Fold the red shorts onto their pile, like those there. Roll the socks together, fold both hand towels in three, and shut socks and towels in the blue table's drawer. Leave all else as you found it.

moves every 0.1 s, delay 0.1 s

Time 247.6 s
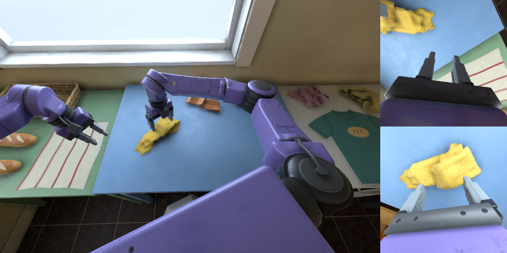C557 R463636336493600493575510566085e551588330 L410623310526597501430520432039e370557230 E476557

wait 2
R500502499501500500497
R500505498
R500510497501499499497
R500514497501499499495
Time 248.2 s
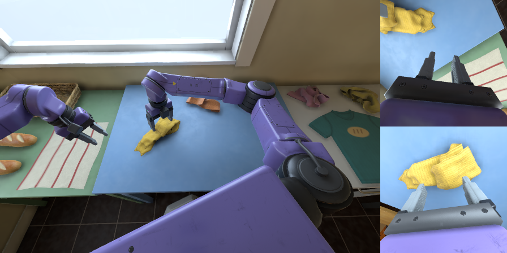C557 R463637335493600494575509566080e551588330 L410623310526597501430520432039e370557230 E476557

R500517497501498498500
R500519497502498498497
R500520497502498498500
R500520498502498498500
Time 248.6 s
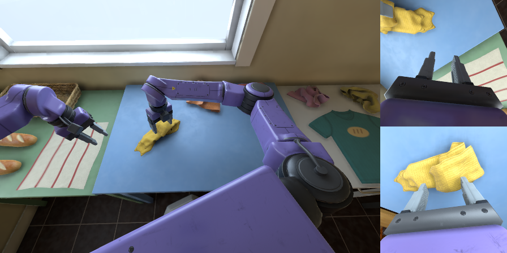C557 R463642334495600495573507567074e550590330 L410623310526597501430520432039e370557230 E476557

R501519499
R501518500
R501514500
R500511500
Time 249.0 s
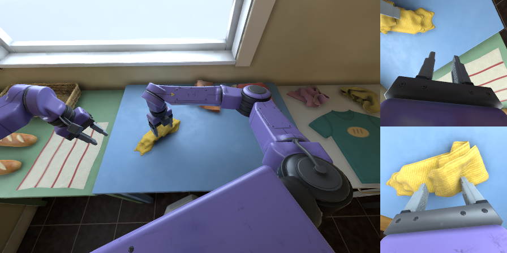C557 R463648334497600496573505569074e549592329 L410623310526597501430520432039e370557230 E476557

R500507500
hold
hold
hold
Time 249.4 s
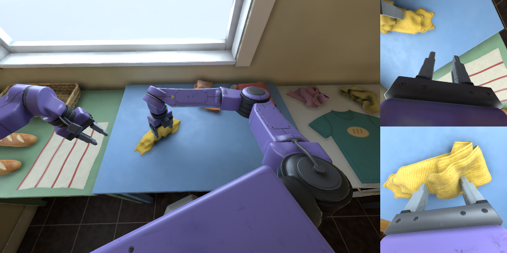C557 R463650334497600497573505569074e549593329 L410623310526597501430520432039e370557231 E476557

R499503499500500500492
R498503498499500500484
R497503497
R496503496499500501491
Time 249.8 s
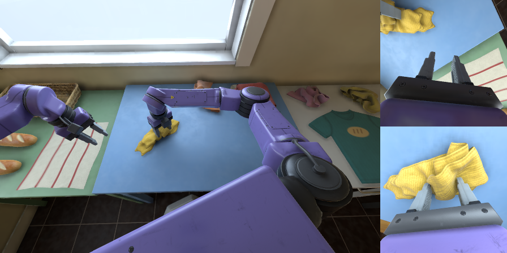C557 R463650334497600497573504569058e548593329 L410623310526597501430520432039e370557230 E476557

R496503495499500501500
R496503495499500501492
R496503495
R496503496498500501490
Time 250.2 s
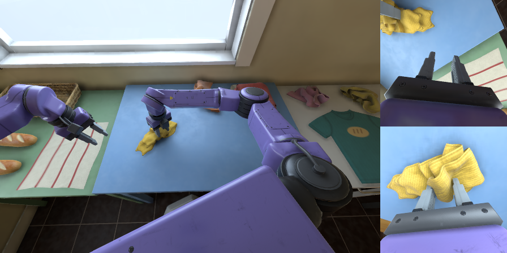C557 R462650333496600497573505569042e548593329 L410623310526597501430520432039e370557230 E476557

R495503496
R495503496498500501490
R495503495499500501490
R496503495499500501490
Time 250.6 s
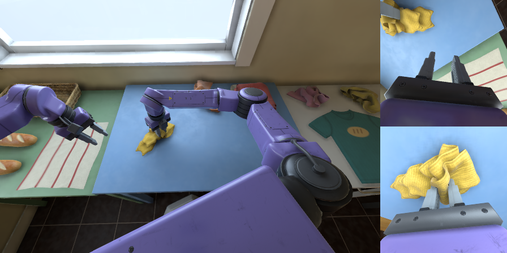C557 R460650332495600496573506568023e547594329 L410623310526597501430520432039e370557230 E476557

R496503495499500500490
R496503496499500500492
R496503496
R496503496499500501492
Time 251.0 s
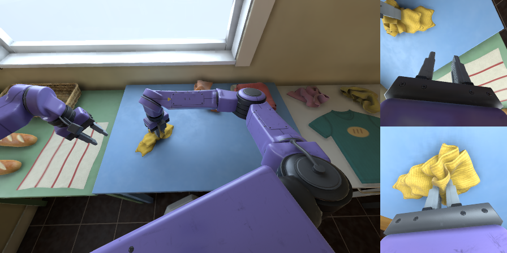C557 R459650330495600496573507568013e546594329 L410623310526597501430520432039e370557230 E476557

R496504495499500501494
R496504495499500501494
R497504496499500500494
hold
